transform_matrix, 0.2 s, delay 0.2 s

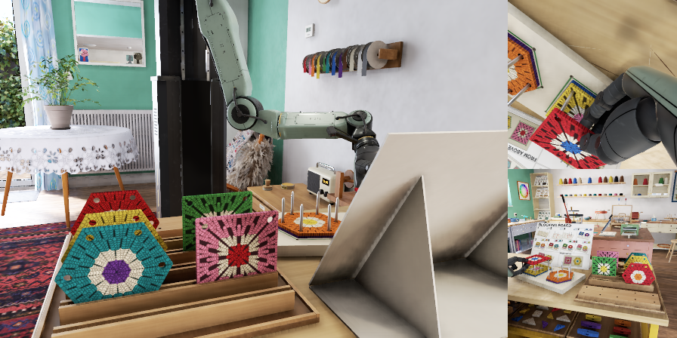R 597 204 92, 90 -43 -2, -2 1 -100, 1, tips 19 45 148, 30 66 150, 9 66 150, -13 51 68. Camera 1164 -453 304, -85 48 -20, 49 87 2
matrix: -0.431 -0.023 0.902 0.597 -0.902 0.010 -0.431 0.204 0.000 -1.000 -0.025 0.092; gripper: 0.001; thumb: 0.019 0.045 0.148; index: 0.030 0.066 0.150; middle: 0.009 0.066 0.150; ring: -0.013 0.051 0.068

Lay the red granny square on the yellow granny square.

matrix: -0.431 -0.023 0.902 0.601 -0.903 0.010 -0.430 0.201 0.001 -1.000 -0.025 0.091; gripper: 0.000; thumb: 0.021 0.057 0.144; index: 0.030 0.060 0.148; middle: 0.008 0.060 0.147
